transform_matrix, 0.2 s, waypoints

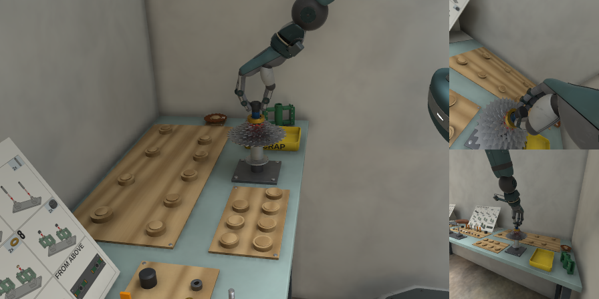R 528 0 174, 1 7 -100, 99 -13 0, 16, tips 11 31 124, 24 61 124, 7 63 124. Base. Camera 367 951 533, 22 -87 -44, -97 -22 -5
matrix: 0.132 0.991 0.010 0.528 0.989 -0.132 0.069 0.000 0.069 0.001 -0.998 0.174; gripper: 0.016; thumb: 0.011 0.031 0.124; index: 0.024 0.061 0.124; middle: 0.007 0.063 0.124
base: 0.000 0.000 0.000

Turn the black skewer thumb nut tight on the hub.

matrix: 0.342 0.936 0.090 0.527 0.910 -0.353 0.218 -0.003 0.236 0.007 -0.972 0.174; gripper: 0.001; thumb: 0.019 0.060 0.112; index: 0.022 0.050 0.120; middle: 0.005 0.050 0.118
